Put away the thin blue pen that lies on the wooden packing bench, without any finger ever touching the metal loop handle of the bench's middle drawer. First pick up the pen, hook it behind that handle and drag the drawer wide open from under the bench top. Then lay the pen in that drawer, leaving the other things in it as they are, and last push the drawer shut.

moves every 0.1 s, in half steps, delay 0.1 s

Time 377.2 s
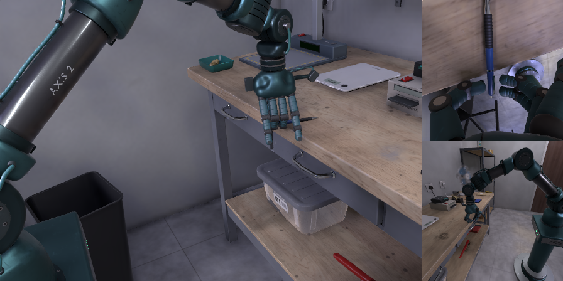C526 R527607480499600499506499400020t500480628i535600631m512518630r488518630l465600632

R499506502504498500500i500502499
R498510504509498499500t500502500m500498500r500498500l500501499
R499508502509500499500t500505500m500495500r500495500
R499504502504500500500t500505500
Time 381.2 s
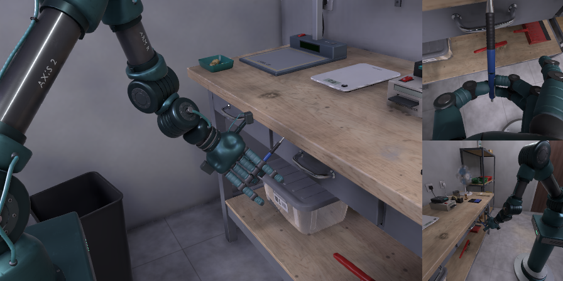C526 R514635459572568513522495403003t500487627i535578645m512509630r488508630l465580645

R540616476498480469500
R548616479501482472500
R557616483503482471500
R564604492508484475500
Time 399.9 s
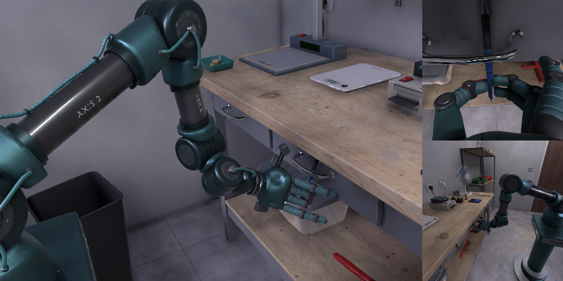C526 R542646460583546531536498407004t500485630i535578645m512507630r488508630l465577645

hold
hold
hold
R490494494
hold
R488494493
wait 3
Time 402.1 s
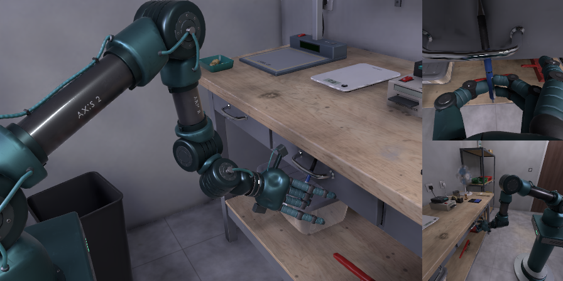C526 R541647460583546531536497407003t500486630i535578645m512507631r488508631l465577645

R510494502506492500500
R510494502507490499500
R508494501507490499500t500516489
R506496500505490498500
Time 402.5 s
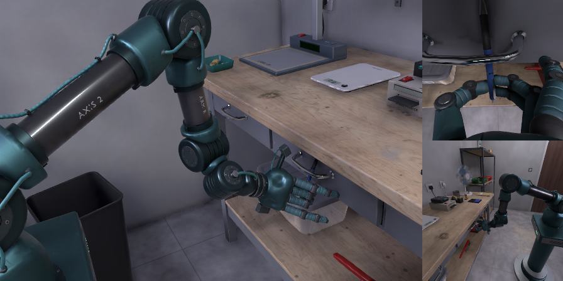C526 R543646461582543538541501409003t500487629i535578645m512507630r488508630l465577645

R504496502
hold
hold
hold
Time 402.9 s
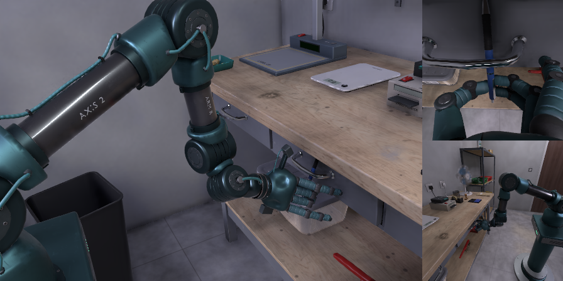C526 R544646461581542541544502410003t500487629i535578645m512508630r488508630l465577645

R496498498
R493496497
R491496496
R489494495
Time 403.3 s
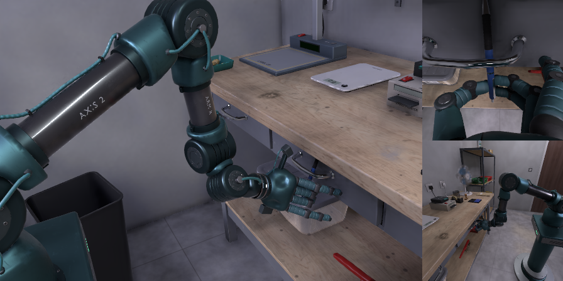C526 R543646461581542541545502410003t500487629i535578645m512508631r488508631l465577645

R487494495
R487492495
R486492492
R486492492
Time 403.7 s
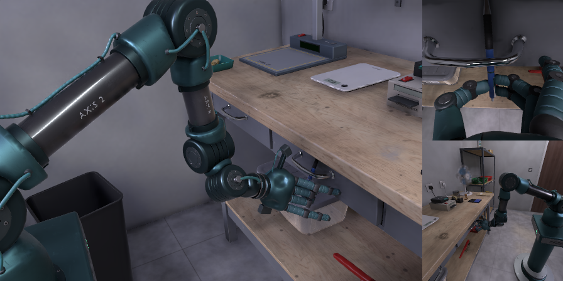C526 R543645461581542541545502410004t500487630i535578645m512508632r488509632l465577645

R484492491
Rt500516486m500486489
hold
hold
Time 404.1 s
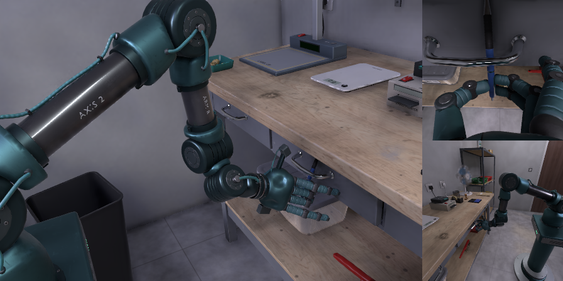C526 R542645460581542541545502410004t500487630i535578645m512509632r488509632l465577645

hold
R486494492
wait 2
R488494493
hold
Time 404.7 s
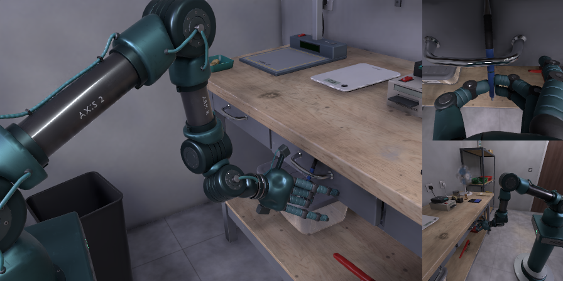C526 R542645460581542541544502410004t500487630i535578645m512509632r488509632l465577645

hold
R489494491
R487494490
hold
R484496491
hold
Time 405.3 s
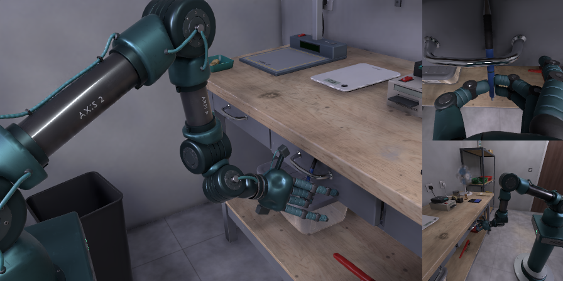C526 R541645460581542541544502410004t500487630i535578645m512508632r488509632l465577645

R484496491
hold
R486496492
hold
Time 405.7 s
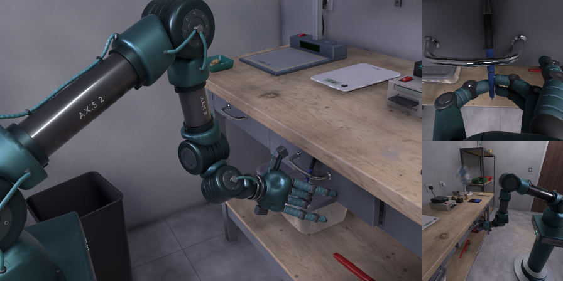C526 R541645460581542541544502410004t500487630i535578645m512508632r488509632l465577645

R488496493
hold
hold
hold
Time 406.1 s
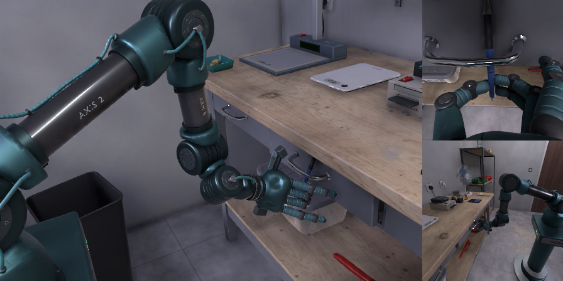C526 R540645459581542541544502410004t500487630i535578645m512508632r488509632l465577645

R490494494
R486494492
R480494490
R479496487500502500500
R476496486497504501500
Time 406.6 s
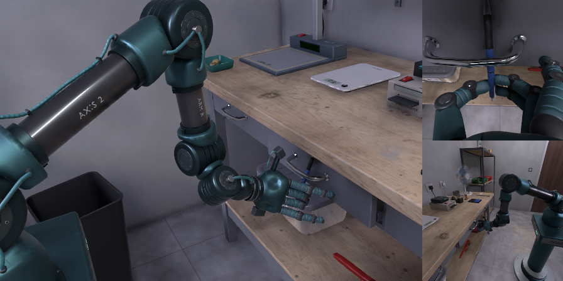C526 R538645459581542541544502410004t500487630i535578645m512508631r488509632l465577645

R474496485496506500500
R468496482496506498500
R466494484496508498500
R465496481494508498500
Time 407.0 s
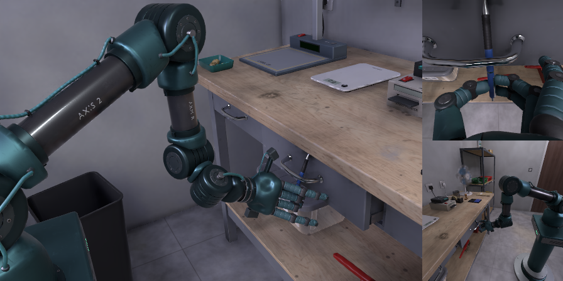C526 R534646456582543537541500409004t500487629i535578645m512508631r488509632l465577645

R468492484495508496500
R468492484495508496500
R469492485496508498500
R475492487496506498500
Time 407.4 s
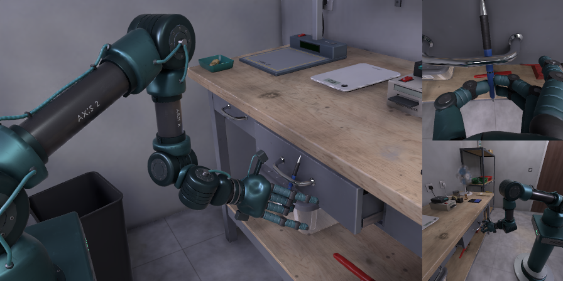C526 R529646454585543532537496407004t500487629i535578645m512508631r488509632l465577645

R478492491496506498500
R482492492
R485492494
hold
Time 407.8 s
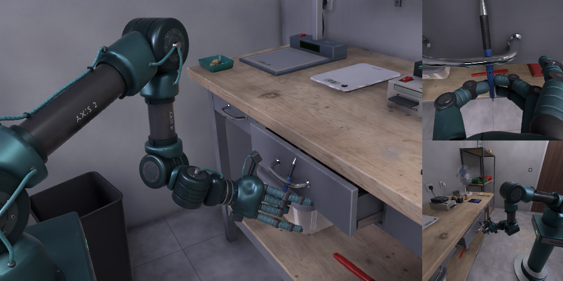C526 R526646452586543528534494406004t500487629i535578645m512508631r488509632l465577645

hold
hold
R500498500
R504502502
R503506503498502499500
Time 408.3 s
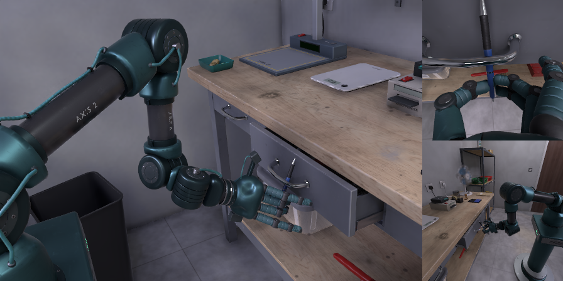C526 R527646452586543528534494406003t500487629i535578645m512508631r488509632l465577645

R500508504497508497500
R497514507490518494500t500514491m500486492
R494516508480528490500
R493514512476538486500
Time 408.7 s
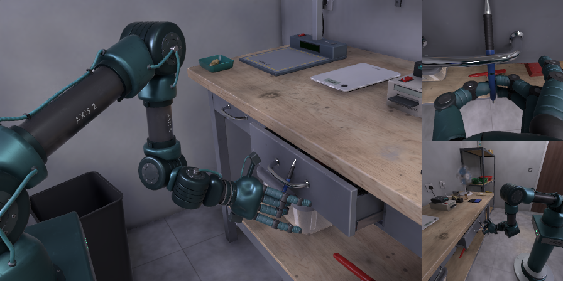C526 R527648453589541520526489404002t500488626i535578645m512509631r488508631l465577645

R493508512473542482500
R492502514473546482500
R491496516473546482500t500513493m500485490
R492488518475542481500
